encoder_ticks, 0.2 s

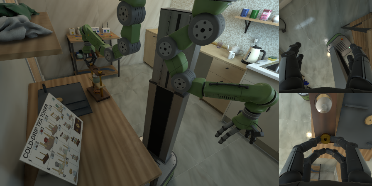R joints 91 3 42 68 120 148 42, 74 -648 254, 0 0 -100, 97 -23 0, 20, tips 18 -17 146, 18 18 146, -18 5 142, -18 -5 142. L joints 96 -53 75 83 50 -135 87, 53 462 238, 0 0 -100, 67 -74 0, 126, tips 18 74 147, 18 -74 147, -18 -74 147, -18 74 147. Torso joints 845. Base. Camera 722 396 791, -65 -51 -57, -65 76 7
3081,2082,2528,2820,3410,3735,2527,20,18,-17,146,18,18,146,-18,5,142,-18,-5,142,3139,1448,2906,2997,2620,514,3035,126,18,74,147,18,-74,147,-18,-74,147,-18,74,147,845,0,0,2048

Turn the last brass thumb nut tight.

3084,2088,2509,2838,3398,3749,2620,4,18,4,137,18,-11,133,-18,-8,135,-18,9,134,3138,1448,2906,2997,2620,514,3035,126,18,74,147,18,-74,147,-18,-74,147,-18,74,147,845,0,0,2048
